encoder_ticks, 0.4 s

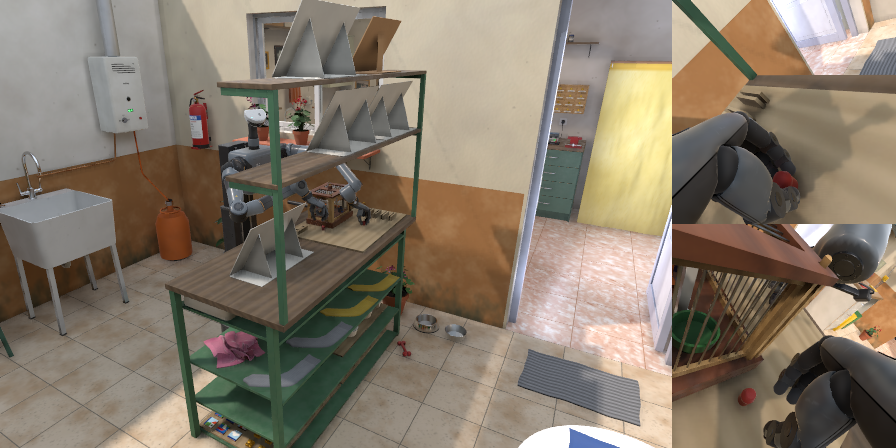R joints 37 42 -48 123 35 -76 39, 522 -28 994, 0 0 -100, 85 53 0, 28, tips 17 25 123, 26 70 125, 6 70 124, -13 40 67. L joints 94 30 -116 50 -94 70 -74, 699 177 937, 1 -1 -100, -46 -89 0, 11, tips 17 -35 122, 25 -62 124, 6 -62 124, -13 -40 61. Torso joints 710. Base. Camera 1816 -1952 1857, -49 80 -36, 85 52 0
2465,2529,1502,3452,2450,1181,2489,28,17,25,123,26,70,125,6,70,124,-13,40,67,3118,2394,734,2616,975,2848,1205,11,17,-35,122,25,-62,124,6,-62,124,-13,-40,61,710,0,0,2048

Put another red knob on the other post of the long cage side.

2464,2529,1501,3451,2448,1183,2489,28,17,24,123,25,69,125,6,70,124,-13,40,67,3214,2493,728,2780,966,2824,1154,0,18,-46,119,24,-56,123,6,-56,121,-13,-41,58,711,0,0,2048
